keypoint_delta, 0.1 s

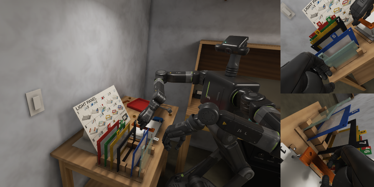R 44 577 848, -38 91 15, -37 0 -93, 9, tips 17 30 107, 18 62 108, 6 45 63, -10 43 56, -22 42 51. L 172 460 550, 0 100 -1, 94 -1 -35, 13, tips 15 -32 125, 21 -61 125, 4 -60 125, -12 -61 122, -27 -64 109. Base. Camera 656, 2 37 93, 100 -6 0

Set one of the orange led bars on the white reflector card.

R500517499497500492503500508t499504498i501494497m500499500r500500500l501499500 L500500499505501499496501502i500500500m500501500r500500500 B500500500
